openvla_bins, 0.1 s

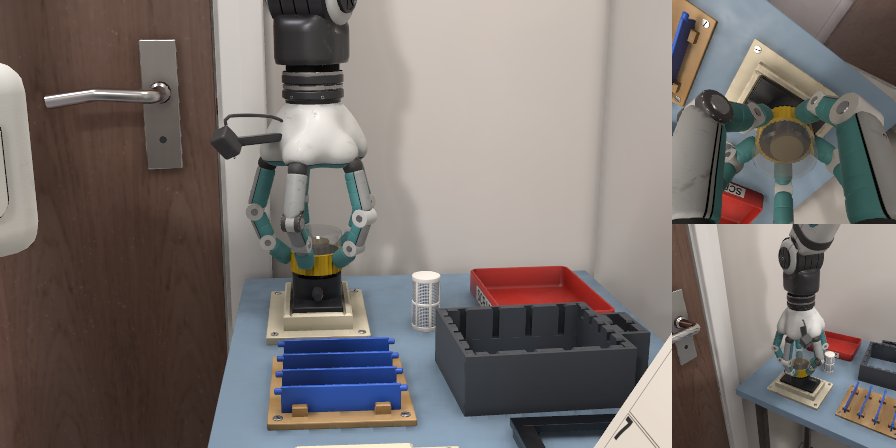R -20 25 861, 1 97 24, 31 -23 92, 46, tips 0 -30 144, 29 -11 146, 20 25 146, -19 25 145, -28 -10 145. Camera 307, -1 -97 -24

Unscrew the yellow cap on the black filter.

128 128 129 127 88 118 50 128 128 128 128 128 128 128 128 128 128 128 128 128 128 128
